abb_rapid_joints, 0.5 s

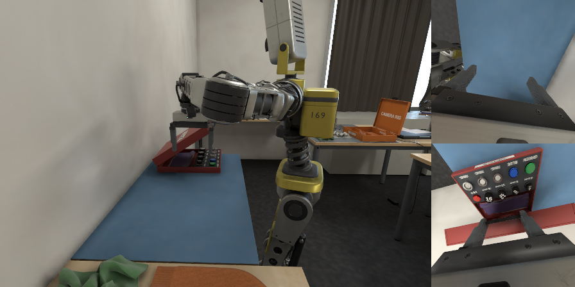R joints 86 58 -81 130 -109 79 -127, 422 -167 220, 43 15 -89, -33 94 0, 70. L joints 118 79 -107 132 101 -94 -23, 309 293 231, 0 0 -100, 97 25 0, 110. Torso joints 481. Base. Camera -39 959 466, 36 -89 -28, -93 -37 0
T_ROB_R: MoveAbsJ [86.3,58.1,-81.0,130.0,-109.4,79.0,-126.7], vmax, fine, tool0;
T_ROB_R: g_MoveTo 70.0;
T_ROB_L: MoveAbsJ [118.2,78.7,-107.3,132.2,100.9,-94.1,-22.7], vmax, fine, tool0;
T_ROB_L: g_MoveTo 109.9;
Set_torso [481.0];
Set_base [0.0,0.0,0.0];

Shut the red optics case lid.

T_ROB_R: MoveAbsJ [79.4,62.3,-84.8,135.3,-117.7,74.9,-124.0], vmax, fine, tool0;
T_ROB_R: g_MoveTo 63.8;
T_ROB_L: MoveAbsJ [118.2,78.8,-107.3,132.3,100.9,-94.1,-22.7], vmax, fine, tool0;
